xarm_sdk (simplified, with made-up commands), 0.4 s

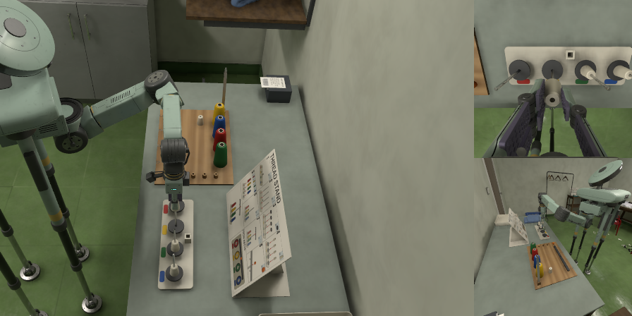R 486 -376 985, 0 0 -100, -35 -94 0, 23. Base. Camera 230 -1210 2187, 33 58 -74, 91 -41 8
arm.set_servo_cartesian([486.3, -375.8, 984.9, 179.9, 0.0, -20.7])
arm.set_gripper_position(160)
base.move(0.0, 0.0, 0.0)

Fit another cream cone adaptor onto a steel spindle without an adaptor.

arm.set_servo_cartesian([486.4, -375.8, 921.9, 180.0, 0.0, -20.7])
arm.set_gripper_position(106)
base.move(-0.1, 0.1, 0.0)
